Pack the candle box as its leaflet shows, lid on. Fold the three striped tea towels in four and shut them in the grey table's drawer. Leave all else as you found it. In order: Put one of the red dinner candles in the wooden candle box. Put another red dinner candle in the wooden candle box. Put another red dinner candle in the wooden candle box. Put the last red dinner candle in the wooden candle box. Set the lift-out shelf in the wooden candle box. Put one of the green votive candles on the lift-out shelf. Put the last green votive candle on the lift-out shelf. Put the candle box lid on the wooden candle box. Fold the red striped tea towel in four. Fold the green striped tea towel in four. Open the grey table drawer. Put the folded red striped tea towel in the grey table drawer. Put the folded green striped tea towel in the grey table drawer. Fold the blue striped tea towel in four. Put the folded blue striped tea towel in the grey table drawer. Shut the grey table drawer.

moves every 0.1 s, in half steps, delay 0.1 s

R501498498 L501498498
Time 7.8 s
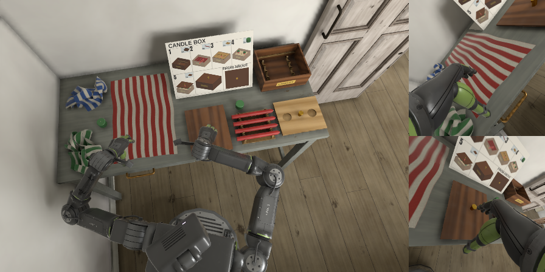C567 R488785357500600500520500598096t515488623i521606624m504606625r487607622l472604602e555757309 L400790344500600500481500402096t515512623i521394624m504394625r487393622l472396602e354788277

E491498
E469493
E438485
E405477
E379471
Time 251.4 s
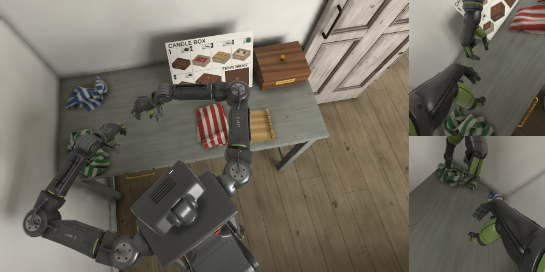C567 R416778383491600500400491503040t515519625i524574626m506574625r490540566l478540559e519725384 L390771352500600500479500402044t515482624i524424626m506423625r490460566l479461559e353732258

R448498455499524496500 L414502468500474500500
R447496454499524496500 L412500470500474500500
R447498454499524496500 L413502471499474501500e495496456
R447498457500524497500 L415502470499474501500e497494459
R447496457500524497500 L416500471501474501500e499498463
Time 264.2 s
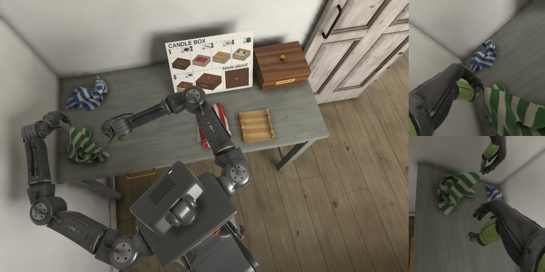C567 R387778359500600501411500547040t515519625i524574626m506574625r490540566l478540559e481720373 L332771371500600504516504401000t516454622i524447625m506450623r490457556l478458551e359732275

L503494535508496503500
L502496526506498503500
L504496516504498502500
hold
hold
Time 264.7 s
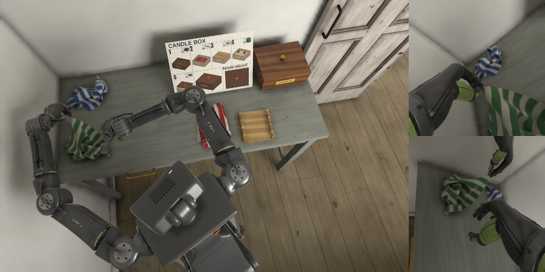C567 R387778359500600501411500547040t515519625i524574626m506574625r490540566l478540559e481720373 L332770379498600510519510402000t516454622i524447625m506450623r490457556l478458551e362732280

hold
hold
hold
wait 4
R506498500497502503500 L506490497
R510496499494504505500e511498506 L507482493
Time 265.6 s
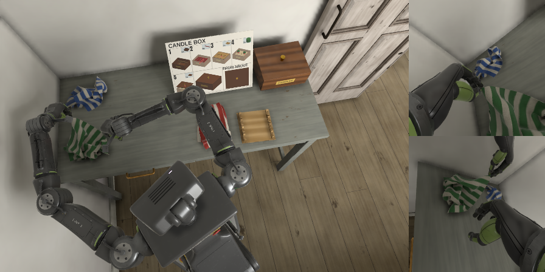C567 R387778359500600500412500547040t515519625i524574626m506574625r490540566l478540559e482720374 L332770379498600510519510402000t516454622i524447625m506450623r490457556l478458551e361732280

R516494499490504509500 L512466486503496500500
R520492498485506514500 L515454481504494502500
R524494497481510515500 L517444477504496502500
R527492497478510518500 L518438475506496500500
R527492497478510520500 L518434475506494500500
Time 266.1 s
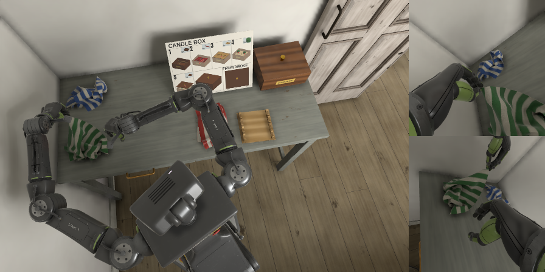C567 R391777358488599487415497553040t515519625i524574626m506574625r490540566l478540559e492723379 L335759375497599513522513403000t516454622i524447625m506450623r490457556l478458551e357728272

R527492497479512519500 L518434475504494502500
R527494497478512518500 L518434475507494502500
R527494497478510518500 L521436473507494502500
R527494497478510520500 L523438468504494502500e494474473
R527492497478510520500 L523442466503494500500e495472472
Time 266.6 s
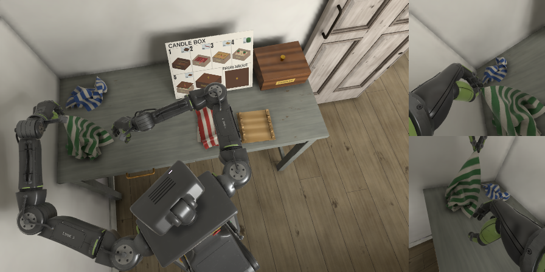C567 R397775357469590470422494562040t515519625i524574626m506574625r490540566l478540559e506731383 L339742368494598519527520406000t516454622i524447625m506450623r490457556l478458551e355721263

R527494497478510518500 L524444464503494500500
R527494497478510518500e547528503 L526446460504494502500
R527494497478510520500e547530500 L526446460504494502500
R527496494479510519500 L526446460504494502500
R527496494478510518500 L527448459504494502500
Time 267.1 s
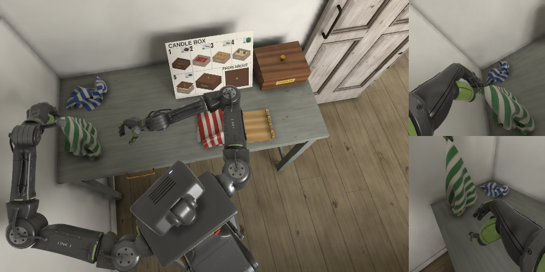C567 R403773356450575457430494571040t515519625i524574626m506574625r490540566l478540559e519740383 L345727358492597522533524409000t516454622i524447625m506450623r490457556l478458551e354715254

R526494495477512519500 L526448457503492500500
R526496495478512520500 L526446460503492500500
R526496495479510519500 L526446460503494503500
R523496495482508516500 L524454464503496503500
R519496494484508515500 L520460468503496500500e504480483
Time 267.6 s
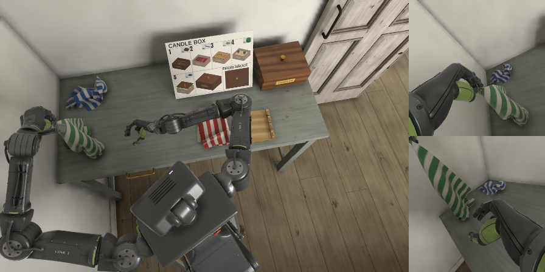C567 R409772354433555449438498579040t515519625i524574626m506574625r490540566l478540559e531751380 L352713347488596526538528412000t516454622i524447625m506450623r490457556l478458551e354711247

R513498496488506511500 L515470478503496500500
R509498498493504507500 L509480486
L505492493
hold
hold
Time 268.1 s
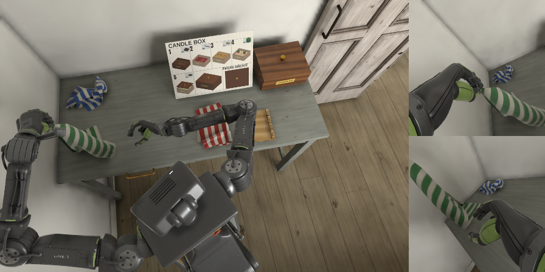C567 R411771354428546448442500581040t515519625i524574626m506574625r490540566l478540559e534755379 L354708343488596527540530413000t516454622i524447625m506450623r490457556l478458551e354708245

hold
hold
hold
hold
hold
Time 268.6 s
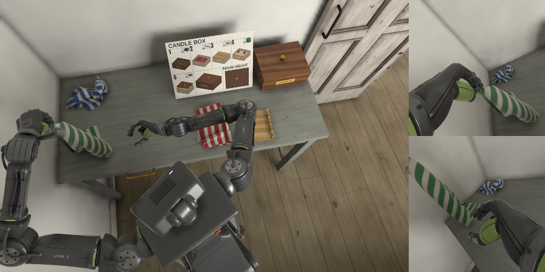C567 R411771354428546448442500581040t515519625i524574626m506574625r490540566l478540559e534755379 L354708343488596527540530413000t516454622i524447625m506450623r490457556l478458551e354708245

hold
hold
hold
hold
hold
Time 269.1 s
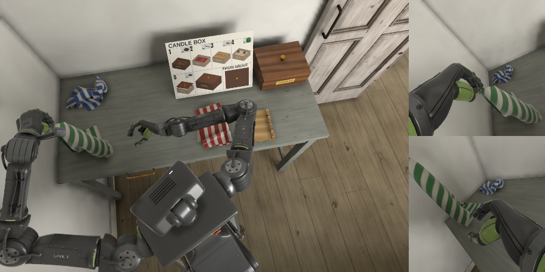C567 R411771354428546448442500581040t515519625i524574626m506574625r490540566l478540559e534755379 L354708343488596527540530413000t516454622i524447625m506450623r490457556l478458551e354708245

hold
hold
hold
hold
hold
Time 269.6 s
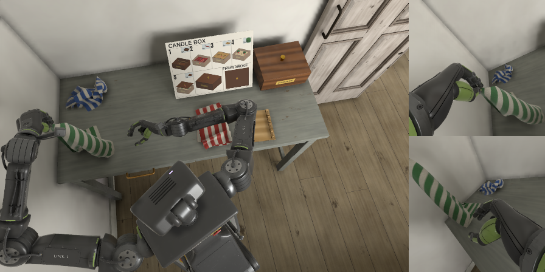C567 R411771354428546448442500581040t515519625i524574626m506574625r490540566l478540559e534755379 L354708343488596527540530413000t516454622i524447625m506450623r490457556l478458551e354708245

hold
hold
hold
hold
hold
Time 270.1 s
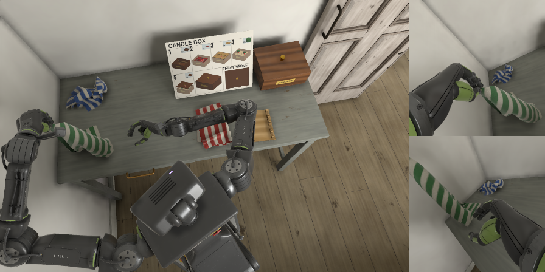C567 R411771354428546448442500581040t515519625i524574626m506574625r490540566l478540559e534755379 L354708343488596527540530413000t516454622i524447625m506450623r490457556l478458551e354708245

hold
hold
hold
hold
hold
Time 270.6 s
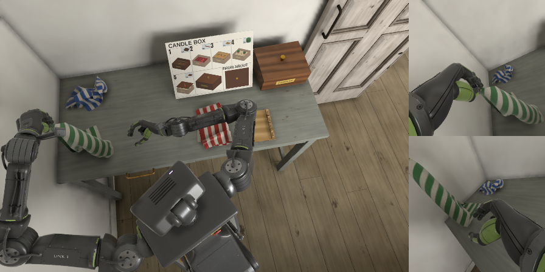C567 R411771354428546448442500581040t515519625i524574626m506574625r490540566l478540559e534755379 L354708343488596527540530413000t516454622i524447625m506450623r490457556l478458551e354708245

hold
hold
hold
hold
hold
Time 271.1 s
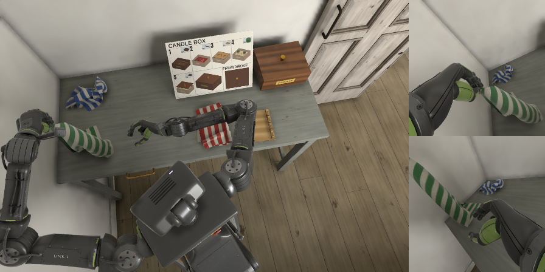C567 R411771354428546448442500581040t515519625i524574626m506574625r490540566l478540559e534755379 L354708343488596527540530413000t516454622i524447625m506450623r490457556l478458551e354708245

hold
hold
hold
hold
B500500497
B500500486
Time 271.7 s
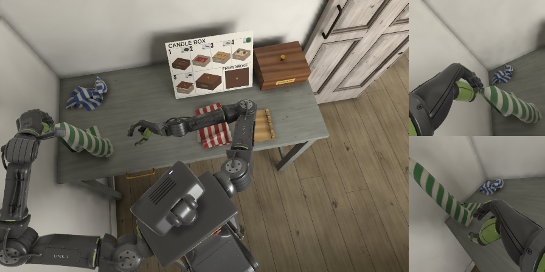C567 R411771354428546448442500581040t515519625i524574626m506574625r490540566l478540559e534755378 L354708343488596527540530413000t516454622i524447625m506450623r490457556l478458551e354708245

B499500469
B498500454
B498500443
B498501437
B498501435
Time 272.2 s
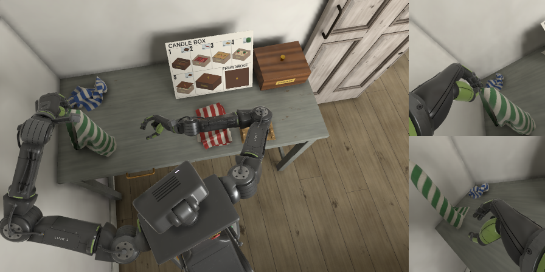C567 R429771364419546462458500591040t515519625i524574626m506574625r490540566l478540559e554755366 L371708364493596529524530407000t516454622i524447625m506450623r490457556l478458551e353708267

B498500439
B498500448
B499500461
B499500477
hold
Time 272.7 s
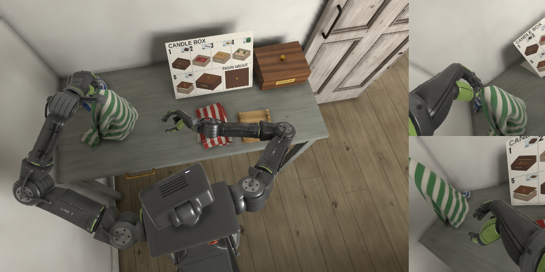C567 R448771371414546477474500597040t515519625i524574626m506574625r490540566l478540559e572755351 L391708381498596529507529405000t516454622i524447625m506450623r490457556l478458551e356708289

hold
hold
hold
hold
hold
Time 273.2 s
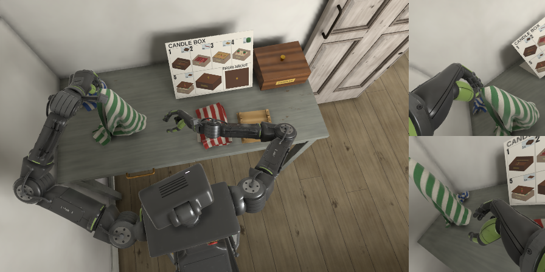C567 R448771371414546477474500597040t515519625i524574626m506574625r490540566l478540559e571755351 L391708380498596529507530405000t516454622i524447625m506450623r490457556l478458551e356708289

hold
hold
hold
hold
hold
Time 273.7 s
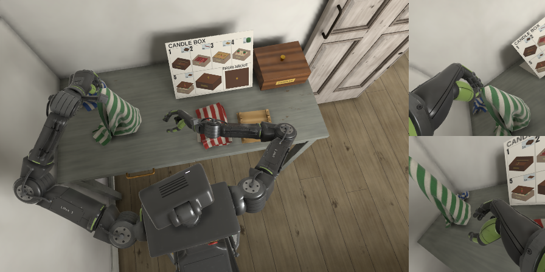C567 R448771371414546477474500597040t515519625i524574626m506574625r490540566l478540559e571755351 L391708380498596529507530405000t516454622i524447625m506450623r490457556l478458551e356708289

hold
hold
hold
hold
hold
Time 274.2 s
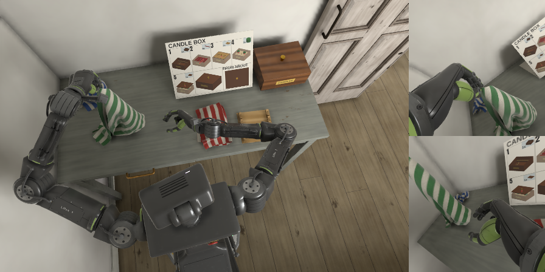C567 R448771371414546477474500597040t515519625i524574626m506574625r490540566l478540559e572755351 L391708380498596529507530405000t516454622i524447625m506450623r490457556l478458551e356708289

hold
hold
hold
hold
hold
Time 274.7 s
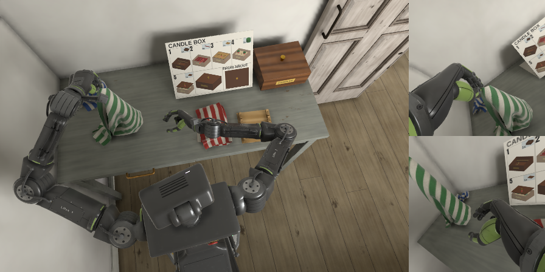C567 R448771371414546477474500597040t515519625i524574626m506574625r490540566l478540559e572755351 L391708380498596529507530405000t516454622i524447625m506450623r490457556l478458551e356708289

hold
hold
hold
hold
hold
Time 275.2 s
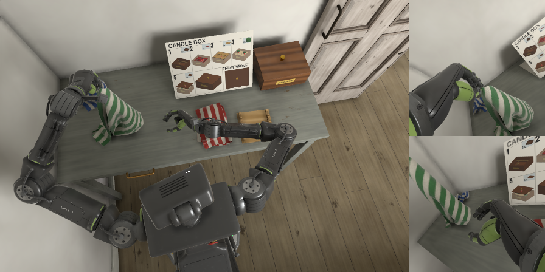C567 R448771371414546477474500597040t515519625i524574626m506574625r490540566l478540559e572755351 L391708380498596529507530405000t516454622i524447625m506450623r490457556l478458551e356708289

hold
hold
hold
hold
hold
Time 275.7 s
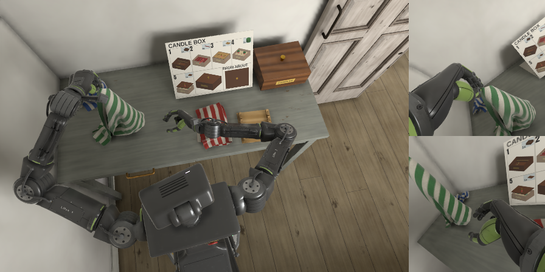C567 R448771371414546477474500597040t515519625i524574626m506574625r490540566l478540559e572755351 L391708380498596529507530405000t516454622i524447625m506450623r490457556l478458551e356708289

hold
hold
hold
hold
L502496496500504500500
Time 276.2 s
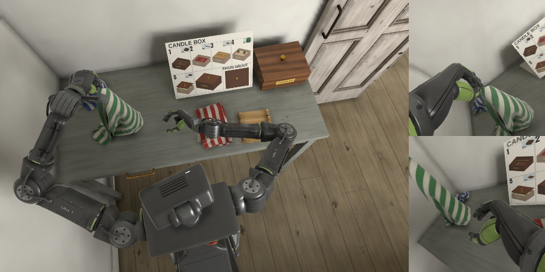C567 R448771371414546477474500597040t515519625i524574626m506574625r490540566l478540559e572755351 L391708380498596529507530405000t516454622i524447625m506450623r490457556l478458551e356708289

L502496496500508500500
L503494495500516500500
L504494493500524500500
L504492491502528501500
L504490491503532499500
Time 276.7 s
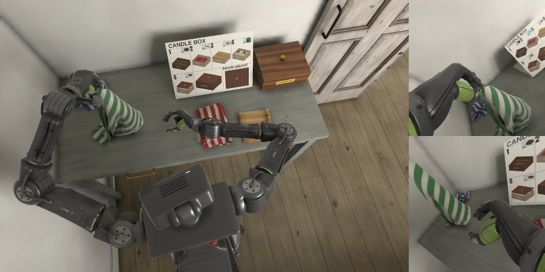C567 R448771371414546477474500597040t515519625i524574626m506574625r490540566l478540559e572755351 L391707379503595530490530405000t516454622i524447625m506450623r490457556l478458551e355710288

L504492491501534498500
L504492491500534500500
L504492491500534500500
L504492491500534500500
L506492492500534500500
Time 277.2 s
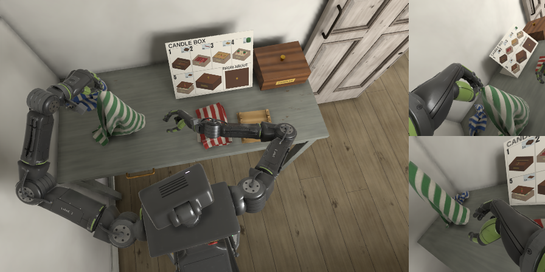C567 R448771371414546477474500597040t515519625i524574626m506574625r490540566l478540559e572755351 L392706377512595527460530413000t516454622i524447625m506450623r490457556l478458551e355713289

L506492492500534500500
L504492491500534500500e509498518
L504492491500534500500e511496519
L506492492500534500500e513496522
L505492494500534500500
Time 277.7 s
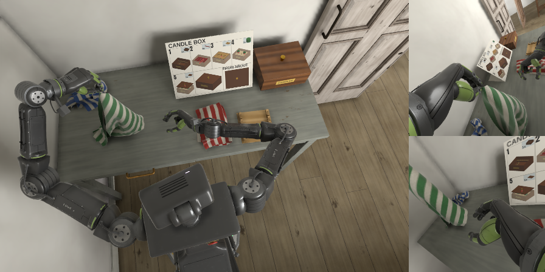C567 R448771371414546477474500597040t515519625i524574626m506574625r490540566l478540559e571756351 L394704375521595522434530431000t517453622i524447625m506450623r490457556l478458551e357713294

L505492494500534500500
L506492492500534500500
L506492492500534500500
L506492492500534500500
L506490492500534500500
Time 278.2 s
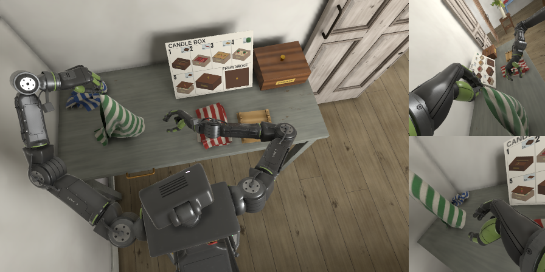C567 R448771371414546477474500597040t515519625i524574626m506574625r490540566l478540559e571756351 L395703374527595514415530456000t517453622i524447625m506451622r490457556l478458551e363711303

L506492492500534500500
L506492492500534500500
L506492492499534502500
L508492493499530502500i497511496e543468531
L508494493499526502500e538458517
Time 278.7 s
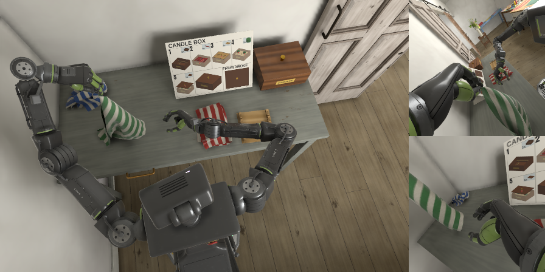C567 R448771371414546477474500597040t515519625i524574626m506574625r490540566l478540559e572755351 L396701372530595504406530485000t517453622i524447625m506451622r490457556l478458551e374705312

L505496494499520502500e534454504
L503496495500510500500e523462498
L500496496e511480496
L499498497502500501500
hold
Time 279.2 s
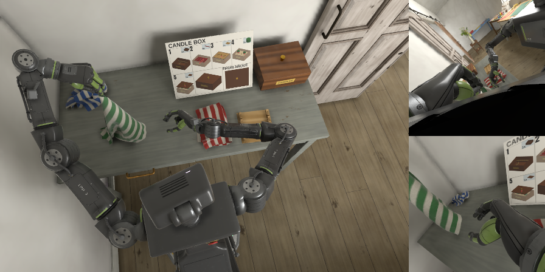C567 R448771371414546477474500597040t515519625i524574626m506574625r490540566l478540559e572755351 L397700371530595502405530494000t516453622i523447626m506451622r490457556l478458551e378697311

hold
hold
hold
L503500495
L503500495
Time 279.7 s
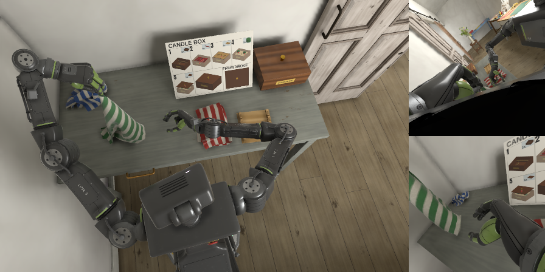C567 R448771371414546477474500597040t515519625i524574626m506574625r490540566l478540559e572755351 L397701371530596502405530494000t516453622i523447626m506451622r490457556l478458551e378698311

hold
hold
hold
hold
hold
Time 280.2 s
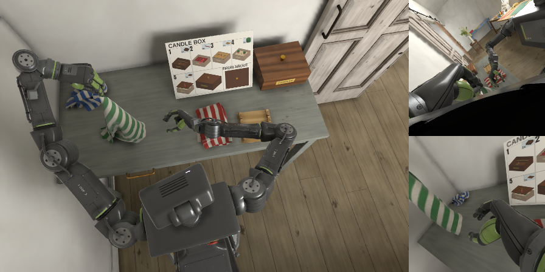C567 R448771371414546477474500597040t515519625i524574626m506574625r490540566l478540559e572755351 L397701371530596502405530494000t516453622i523447626m506451622r490457556l478458551e377698311

hold
hold
hold
hold
hold
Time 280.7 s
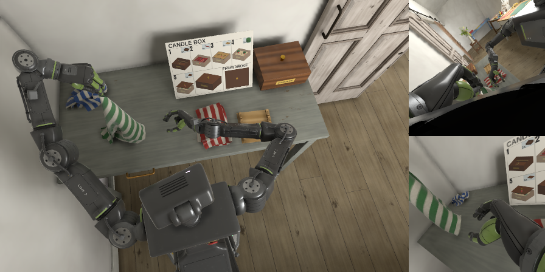C567 R448771371414546477474500597040t515519625i524574626m506574625r490540566l478540559e572755351 L397701371530596502405530494000t516453622i523447626m506451622r490457556l478458551e377698311

hold
R502496496 L504494493503500499500
R504492497499498502500 L505490487506498496500
R504486496499496502500 L506482479513496496500
R505482494499494502500 L507476472519496494500
R508480493499492502500 L510472467525494490500
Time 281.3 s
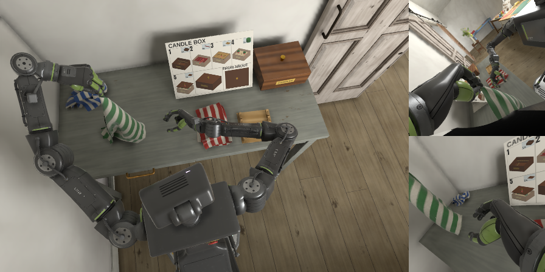C567 R448769371414545475472500596040t515519625i524574626m506574625r490540566l478540559e573753351 L398698369532594509405532495000t516453622i523447626m506451622r490457556l478458551e369699303

R509478496498492504500t500501500i500499500m500499500 L512468463528492489500e447530449
R509476496500492504500 L513464462528494489500i498512495
R510476494500492504500 L514466464528494489500
R512478495498492504500 L514464464528498489500e471528463
R510476494498492504500 L513462466527502491500m499505498e481528479
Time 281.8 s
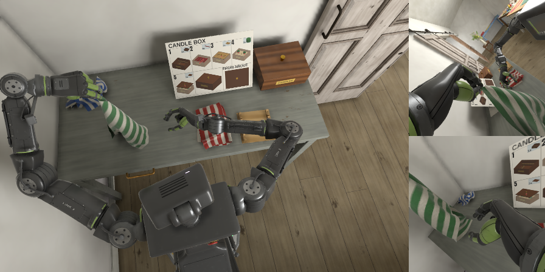C567 R451763369415542468465500594038t515520625i524573625m506573625r490540566l478540559e576747350 L401689360539585535409542499000t517453622i524447626m506451622r490457556l478458551e358706290

R509476496498492504500 L511460470526508493500e490516488
R509476496498490504500t500501500 L510458471526512493500e496506496
R510476494498490504500 L512456472525512495500e499506502
R510476494498492504500i500499500m500499500 L512456472525512495500e501508507
R509478496498494504500 L511460474524512496500e504510515
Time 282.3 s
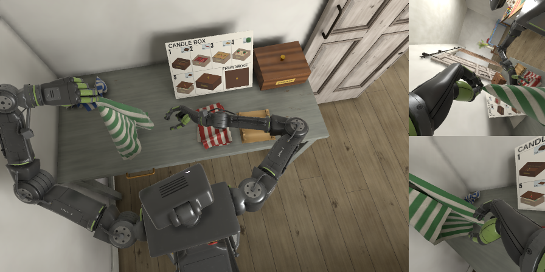C567 R453757368417538460457500590037t515521625i524573625m506573625r490540566l478540559e579738350 L404678353547572552413545518000t517453622i524447625m505452622r490457556l478458551e356709289

R509482496498494504500 L509468478520510496500e504508518
R506486496 L507476486514508498500
R504490497502498501500 L504484491507504499500
L504490493503502499500
hold
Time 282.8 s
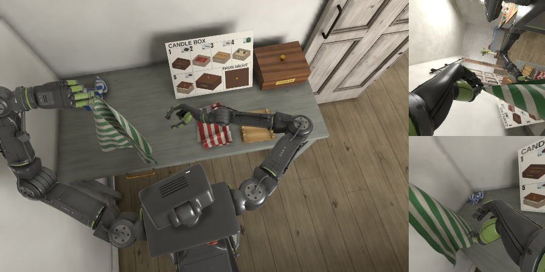C567 R454753367417536457454499589036t515521625i524572625m506572625r490540566l478540559e580733350 L406671349552563557415544530000t517453622i524447625m505452622r490457556l478458551e357710291

hold
hold
hold
hold
L503498499
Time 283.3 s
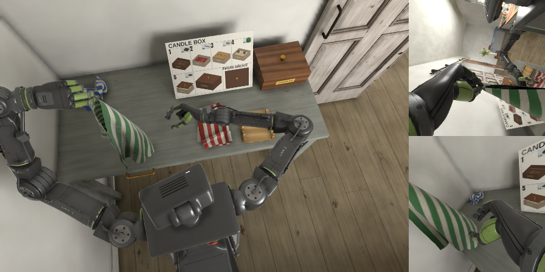C567 R454753367417536457454499589036t515521625i524572625m506572625r490540566l478540559e580733350 L406671349553563557415544530000t517453622i524447625m505452622r490457556l478458551e357710291

hold
hold
L501498498
hold
hold
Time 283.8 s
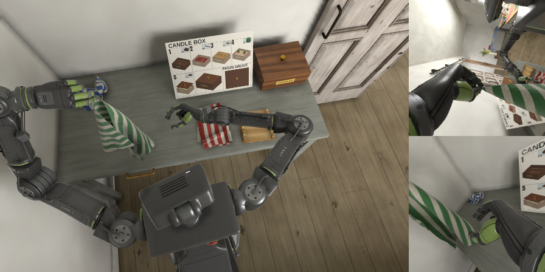C567 R454753367417536457454500589036t515521625i524572625m506572625r490540566l478540559e580733350 L406671350553563557415544530000t517453622i524447625m505452622r490457556l478458551e357710291

hold
hold
hold
hold
hold
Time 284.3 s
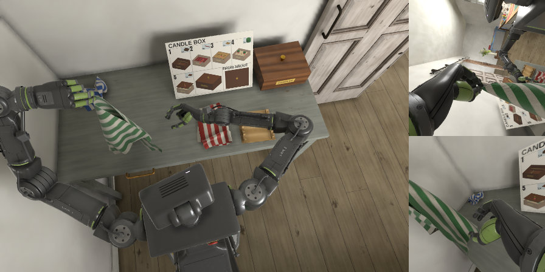C567 R454753367417536457454500589036t515521625i524572625m506572625r490540566l478540559e580733350 L406671350553563557415544530000t517453622i524447625m505452622r490457556l478458551e357710291

hold
hold
hold
hold
hold
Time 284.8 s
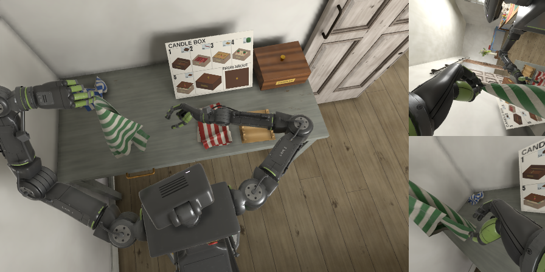C567 R454753367417536457454500589036t515521625i524572625m506572625r490540566l478540559e580733350 L406671350553563557415544530000t517453622i524447625m505452622r490457556l478458551e357710291

hold
hold
hold
hold
hold
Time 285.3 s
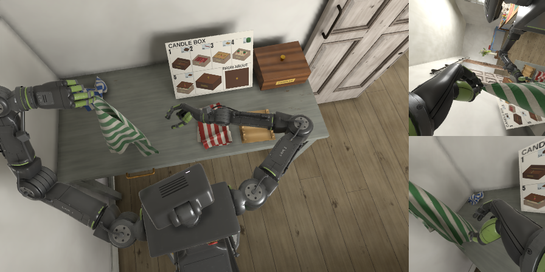C567 R454753367417536457454500589036t515521625i524572625m506572625r490540566l478540559e580733350 L406671350553563557415544530000t517453622i524447625m505452622r490457556l478458551e357710291

hold
hold
hold
hold
hold
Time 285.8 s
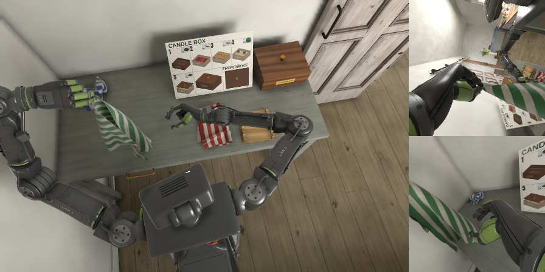C567 R454753367417536457454500589036t515521625i524572625m506572625r490540566l478540559e580733350 L406671350553563557415544530000t517453622i524447625m505452622r490457556l478458551e357710291

hold
hold
hold
hold
hold
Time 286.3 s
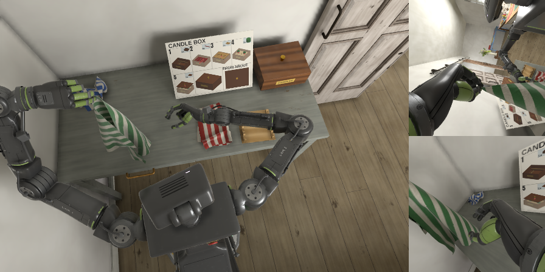C567 R454753367417536457454500589036t515521625i524572625m506572625r490540566l478540559e580733350 L406671350553563557415544530000t517453622i524447625m505452622r490457556l478458551e357710291

hold
hold
hold
hold
hold
